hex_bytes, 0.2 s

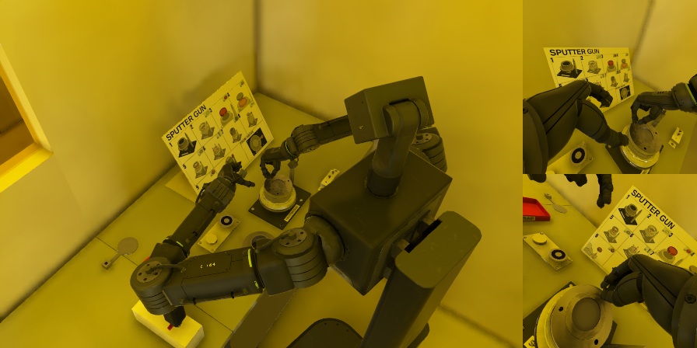R 27 1108 985, -9 99 -11, -91 -4 41, 1, tips 12 31 105, 20 45 106, 5 44 106, -8 34 51, -18 33 46. L -48 1018 898, 63 64 43, 56 0 -83, 65, tips 13 -1 105, 20 -78 106, 6 -78 105, -8 -34 56, -18 -33 50. Base. Camera 1249, 0 75 66, 100 0 0

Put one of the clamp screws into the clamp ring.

7FD803809800800800FED80080080080080080080080080080080080080080080080080080080080080032E800800800800800800800800800800800800800800800800800800
